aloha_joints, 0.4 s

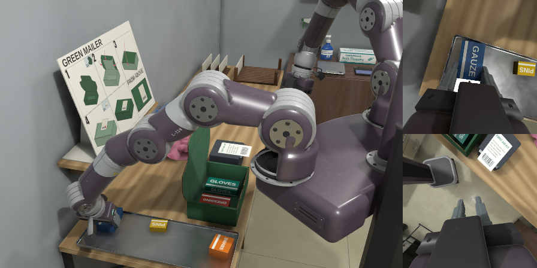R joints 17 36 18 99 26 35 -129, 444 -244 246, 0 26 -97, 100 0 0, 28. L joints 43 78 40 22 48 47 -122, 500 431 39, 40 -37 -84, -68 -73 -1, 53. Torso joints 948. Base. Camera -405 717 841, 72 -50 -49, -57 -82 0
[0.747, 1.369, 0.698, 0.393, 0.830, 0.822, -2.128, 0.57, 0.290, 0.628, 0.307, 1.724, 0.451, 0.608, -2.254, 0.29, 0.948, 0.000, 0.000, 0.000]

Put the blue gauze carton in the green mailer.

[0.804, 1.102, 0.906, 0.522, 0.685, 0.773, -2.296, 0.48, 0.290, 0.625, 0.307, 1.727, 0.452, 0.606, -2.256, 0.29, 0.948, 0.000, 0.000, 0.000]
